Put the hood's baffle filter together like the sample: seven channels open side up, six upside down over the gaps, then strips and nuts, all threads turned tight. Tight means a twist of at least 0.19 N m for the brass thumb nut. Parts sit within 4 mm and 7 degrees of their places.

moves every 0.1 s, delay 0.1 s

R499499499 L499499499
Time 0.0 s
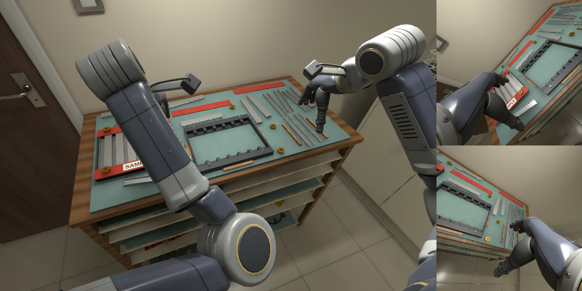C547 R564589362500600500493500600096t515488623i521606624m504606625r487607622l472604602e607586290 L468588346500600500508500400096t515512623i521394624m504394625r487393622l472396602e507584277

hold
L497498500501500500500
L494495502503499499500e496502505
L491492503504499499500e492504509
L488489505506499499500e490505511
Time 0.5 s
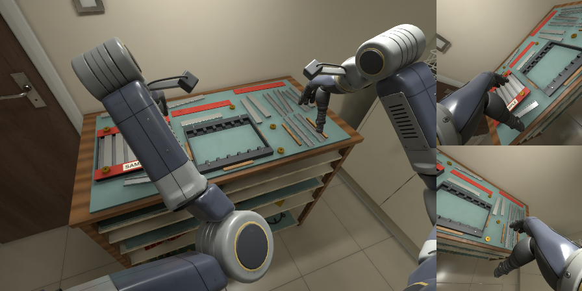C547 R564589362500600500493500600096t515488623i521606624m504606625r487607622l472604602e607586290 L467587347501600502509502400096t515512623i521394624m504394625r487393622l472396602e507584278

L485486507507498499500e487505514
L482484507508498499500e484507516
L480482507510499499500e481508517
L478479507511499500500e477509519
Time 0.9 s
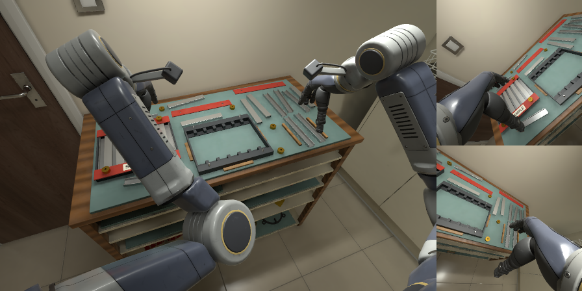C547 R564589362500600500493500600096t515488623i521606624m504606625r487607622l472604602e607586290 L460581351502599513511513401096t515512623i521394624m504394625r487393622l472396602e501587283

L476476507512499501500e474510520
L475475505513500502500e470511520
L476474503513501503500e466511519
L477474501513502504500e462511518
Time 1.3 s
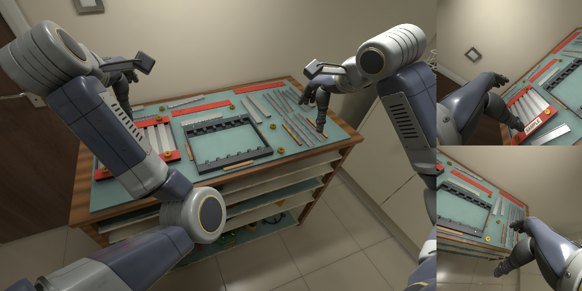C547 R564589362500600500493500600096t515488623i521606624m504606625r487607622l472604602e607586290 L450570355499595532511531406096t515512623i521394624m504394625r487393622l472396602e490591292

L478475499513503506500e459513516
L480478496512504507500e456514513
L482481494510505508500e454513510
L485485492508507509500e452513507
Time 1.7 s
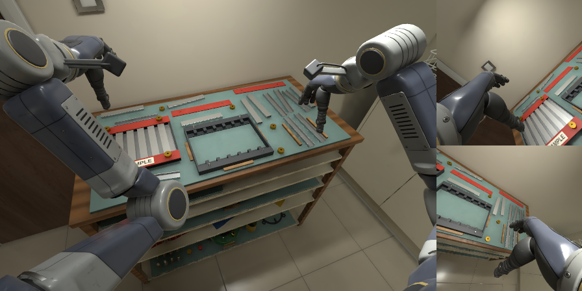C547 R564589362500600500493500600096t515488623i521606624m504606625r487607622l472604602e607586290 L441559356493587549502549413096t515512623i521394624m504394625r487393622l472396602e473596299

L489489491507508511500e450513503
L493492490505509512500e449512499
L496495491503511513500e449509496
L498497492502512514500e449506493
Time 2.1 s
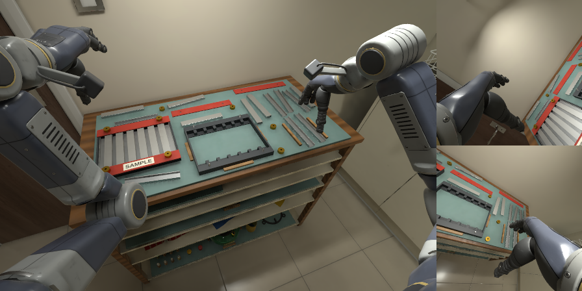C547 R564589362500600500493500600096t515488623i521606624m504606625r487607622l472604602e607586290 L437554353485580558482555419096t515512623i521394624m504394625r487393622l472396602e451602301

L501500494501513514500e448503490
L502502496499514514500e449499488
L502506497497514514500e450496486
L501510497495514513500e451493483
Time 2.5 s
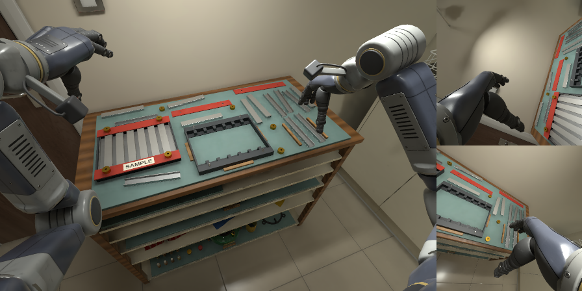C547 R564589362500600500493500600096t515488623i521606624m504606625r487607622l472604602e607586290 L437555351479576561455548425096t515512623i521394624m504394625r487393622l472396602e428603298

L499516496492513511500e453492479
L496521495490512509500e455490475
L493526492488511507500e457491472
L491529489487510505500e461491470
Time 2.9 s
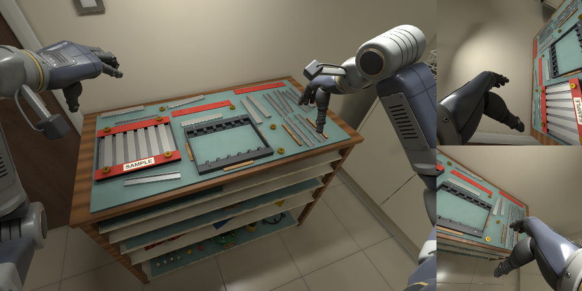C547 R564589362500600500493500600096t515488623i521606624m504606625r487607622l472604602e607586290 L437564349476580555434529430096t515512623i521394624m504394625r487393622l472396602e407599289

L489531486486508503500e465491468
L487532483485507500500e469491466
L487532481485505498500e473491466
L487530479485504496500e477491466
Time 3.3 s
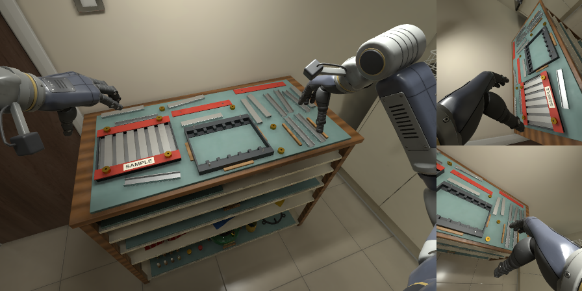C547 R564589362500600500493500600096t515488623i521606624m504606625r487607622l472604602e607586290 L432578343479589539426512434096t515512623i521394624m504394625r487393622l472396602e391595275

L487528478485503495500e481491468
L487525478486501494500e484492469
L488522479487500494500e487493471
L490519480489500494500e490493474
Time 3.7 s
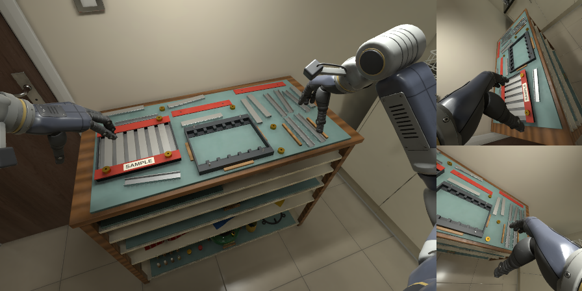C547 R564589362500600500493500600096t515488623i521606624m504606625r487607622l472604602e607586290 L426591333487597519424503435096t515512623i521394624m504394625r487393622l472396602e382591260

L491516481490499493500e492494476
L493513483492498494500e494495480
L494510486493498495500e495495484
L496507488495499496500e497496488
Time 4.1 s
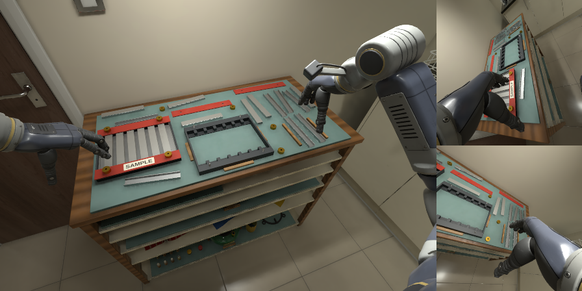C547 R564589362500600500493500600096t515488623i521606624m504606625r487607622l472604602e607586290 L423598325496600505425500434096t515512623i521394624m504394625r487393622l472396602e379589249

L497505491496499497500e498497491
L498503494498499498500e499498495
L499501497499500499500
hold
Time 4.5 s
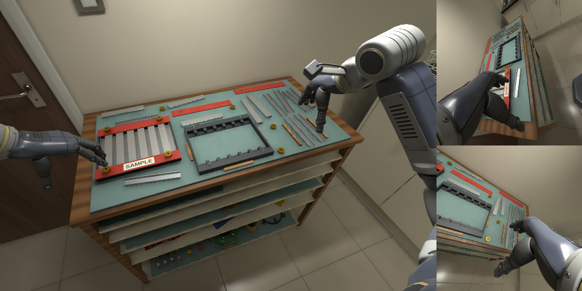C547 R564589362500600500493500600096t515488623i521606624m504606625r487607622l472604602e607586290 L422600322500600500426500433096t515512623i521394624m504394625r487393622l472396602e377587244

hold
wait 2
L501499498
hold
hold
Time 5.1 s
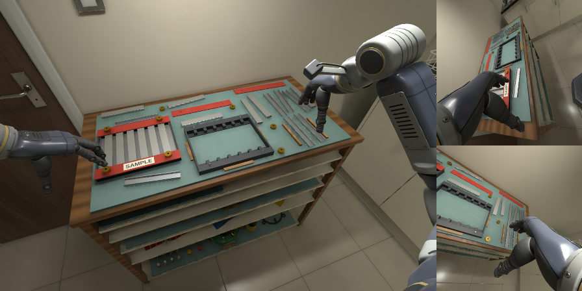C547 R564589362500600500493500600096t515488623i521606624m504606625r487607622l472604602e607586290 L422600322500600500426500433096t515512623i521394624m504394625r487393622l472396602e377587244

hold
B502498500
B509493502
B518485504
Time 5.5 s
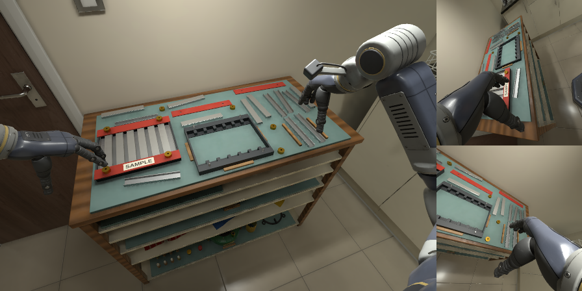C546 R564589362500600500493500600096t515488623i521606624m504606625r487607622l472604602e608586290 L422600322500600500426500433096t515512623i521394624m504394625r487393622l472396602e377587244

B526478505
B533471506
B540466507
B545462509
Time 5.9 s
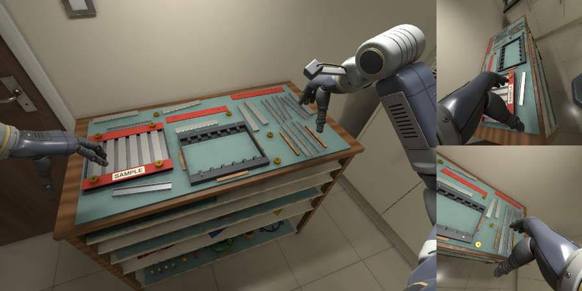C546 R564589363500600500493500600096t515488623i521606624m504606625r487607622l472604602e606586288 L422600322500600500426500433096t515512623i521394624m504394625r487393622l472396602e376587243

B547460510
B549459510
B549459509
L500499498 B548460509
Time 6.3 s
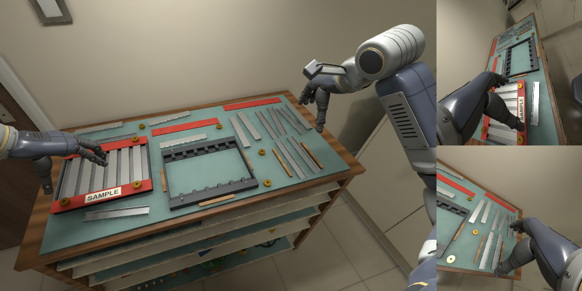C547 R564589362500600500493500600096t515488623i521606624m504606625r487607622l472604602e605586287 L422600322500600500426500433096t515512623i521394624m504394625r487393622l472396602e375587242

B545462509
B541465508
B534470507
B527477505
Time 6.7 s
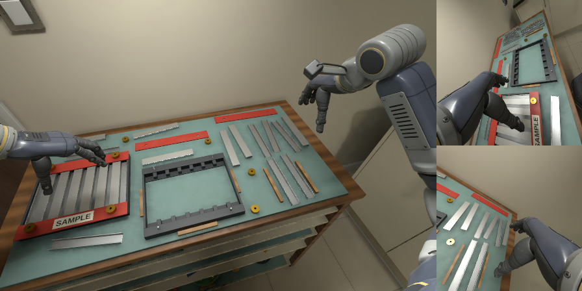C547 R564589362500600500493500600096t515488623i521606624m504606625r487607622l472604602e605586287 L421600321500600500426500433096t515512623i521394624m504394625r487393622l472396602e375587241

B520484504
B511490502
hold
hold
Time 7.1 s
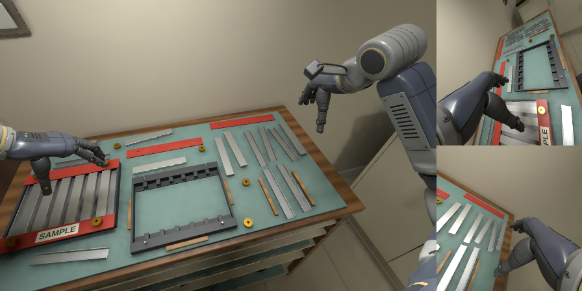C547 R564589361500600499493500600096t515488623i521606624m504606625r487607622l472604602e607586289 L421600321500600500426500433096t515512623i521394624m504394625r487393622l472396602e377587242

hold
hold
hold
hold
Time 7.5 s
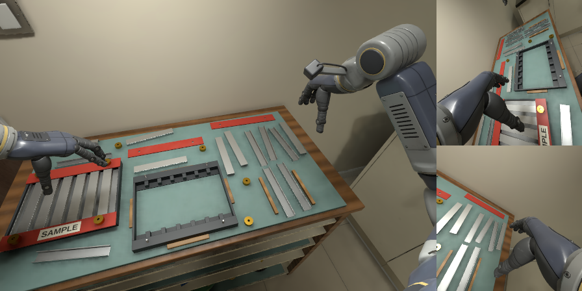C546 R564589362500600500493500600096t515488623i521606624m504606625r487607622l472604602e608586291 L422600322500600500426500433096t515512623i521394624m504394625r487393622l472396602e378587245

hold
hold
hold
hold
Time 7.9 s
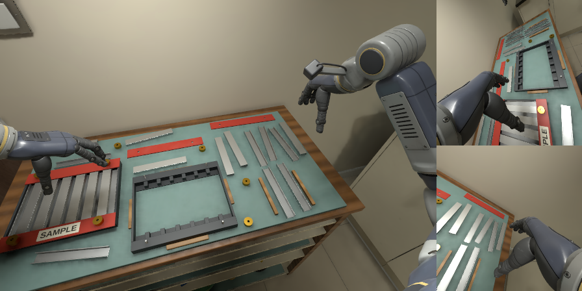C547 R564589362500600500493500600096t515488623i521606624m504606625r487607622l472604602e607586290 L422600322500600500426500433096t515512623i521394624m504394625r487393622l472396602e377587244

hold
Li501500500r500505501
Lm501500500r500528499l501515506
Li502500500m502500500r501559478l505546502
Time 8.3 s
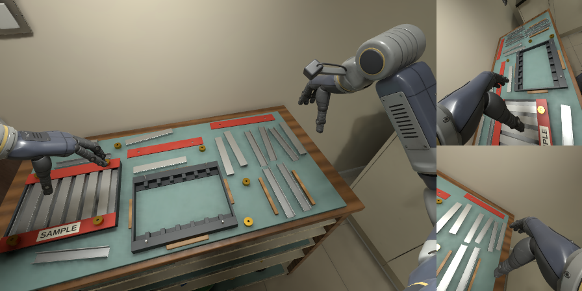C547 R564589362500600500493500600096t515488623i521606624m504606625r487607622l472604602e607586290 L422600322500600500426500433096t515512623i522395624m504394625r488397622l472396603e377587244

Lr502557452l507562477
Lr503531449l505544453
Ll502515461
Ll500500480
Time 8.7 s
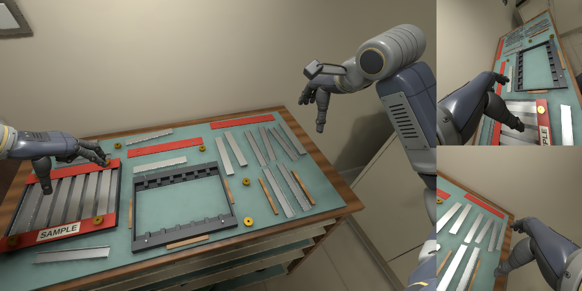C547 R564589362500600500493500600096t515488623i521606624m504606625r487607622l472604602e607586290 L422600322500600500426500433096t515512623i523394624m506394625r490460572l478462571e377587244

hold
Lr500500499l501500497
Ri501500500r500495501
Rm501500500r500472499l501485506
Ri502500500m502500500r501441477l505454502
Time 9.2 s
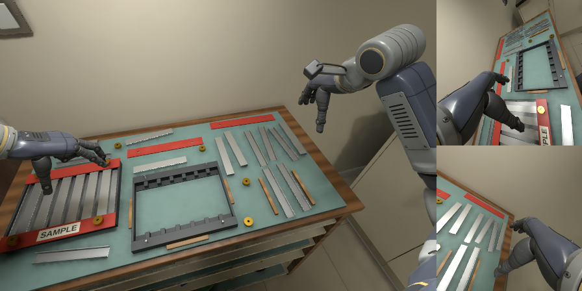C547 R564589362500600500493500600096t515488623i521606624m504606625r487605622l472604602e607586290 L422600322500600500426500433096t515512623i523394624m506394625r490460566l479461560e377587244

Rr502443452l507438477
Rr504469449l505456453
Rl502485461
Rl501500480
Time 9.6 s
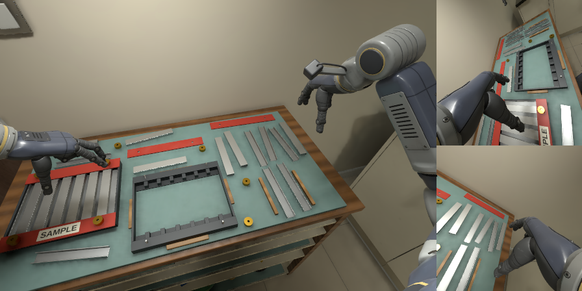C547 R564589362500600500493500600096t515488623i523605624m506606625r490540577l478539580e607586290 L422600322500600500426500433096t515512623i523394624m506394625r490460566l479461560e377587244

hold
R500500499500499500500t500506501i500490501m500493500l501500497
R500499497500496500500t500512501i500485501m500488500r500501499
R499499495500491500500t500512501i500487500m500488500
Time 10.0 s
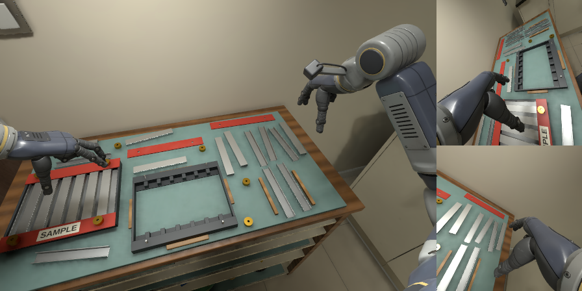C547 R564589362500600500492500600096t515489623i523602625m506604625r490540567l479539560e607586290 L422600322500600500426500433096t515512623i523394624m506394625r490460566l479461560e377587244

R499499493500484500500t500513500i501489500m500488500
R498500490500477500500t500512500i501488500m500488500
R497502488500471500500t500512500i500488500m500488500
R497507487500468500500t500512500i500488500m501488500
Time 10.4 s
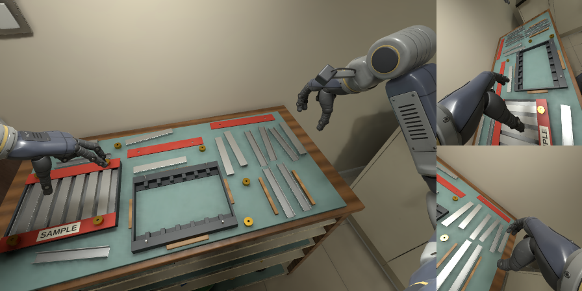C547 R563589359500600499470501595064t515506624i524584625m506588625r490540566l479539560e608588288 L422600322500600500426500433096t515512623i523394624m506394625r490460566l479461560e377587244

R497516486500467501500t500511500i500488500m501488500e500512492
R497525486500466501500t500510500i500488500m500488500e499515491
R497535486500466500500t500509500i500487500m500488500
R497541486500466500500t500510500i500494500m500488500
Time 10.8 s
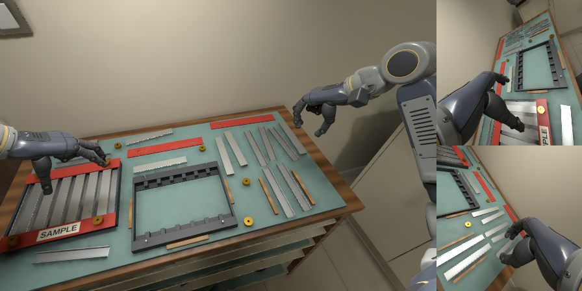C547 R561596354500600500428500569035t515520624i524568626m507572625r490540566l479539560e608593285 L422600322500600500426500433096t515512623i523394624m506394625r490460566l479461560e377587244

R496544487501466500500t500511500i500495500m500494500
R496545486501465500500t500504500i500499500
R496545486500466500500t501506498i499494498m500496498l500500499
R497543487500468500500t500501500i500499500m500498500l500499500e493506502
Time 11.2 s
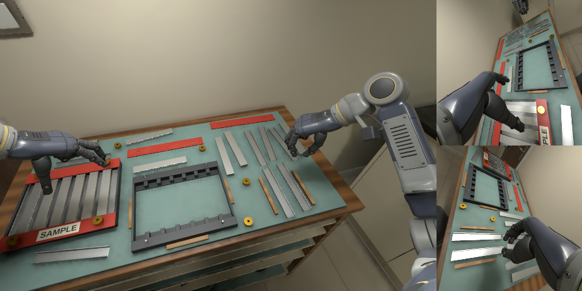C547 R560615348500600500403500524014t515531625i524560626m506562626r490540566l479539560e604602282 L422600322500600500426500433096t515512623i523394624m506394625r490460566l479461560e377587244

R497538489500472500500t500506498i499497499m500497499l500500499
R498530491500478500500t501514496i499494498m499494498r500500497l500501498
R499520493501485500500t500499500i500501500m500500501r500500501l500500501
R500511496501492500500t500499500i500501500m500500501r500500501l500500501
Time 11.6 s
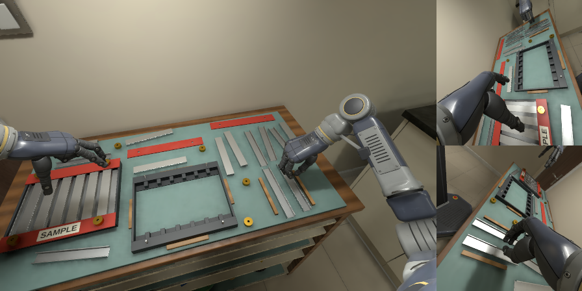C547 R558632344500600499402500482002t516539622i523555624m506557624r490541565l479539558e601605283 L422600322500600500426500433096t515512623i523394624m506394625r490460566l479461560e377587244

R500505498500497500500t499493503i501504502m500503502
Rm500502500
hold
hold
